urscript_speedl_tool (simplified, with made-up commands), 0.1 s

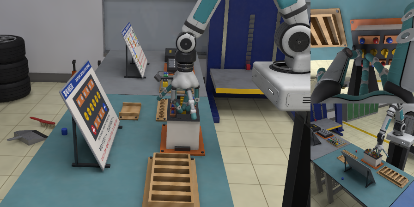R 112 518 1361, 0 100 0, 85 0 52, 16, tips 0 -13 147, 113 -37 129, 14 9 146, 0 18 145, -113 -37 129. Base. Camera 684, 0 34 94, 100 -1 0

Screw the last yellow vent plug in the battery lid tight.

speedl(in_tool([0.075, 0.068, -0.104, 0.00, 0.00, -0.34]), a=5)
rq_move(192)
set_thumb([0.000, -0.041, 0.001])
set_index([0.000, 0.000, 0.000])
set_middle([0.012, 0.039, 0.004])
set_ring([-0.039, 0.013, 0.005])
set_little([0.000, 0.000, 0.000])
set_base([0.000, 0.000, 0.00])
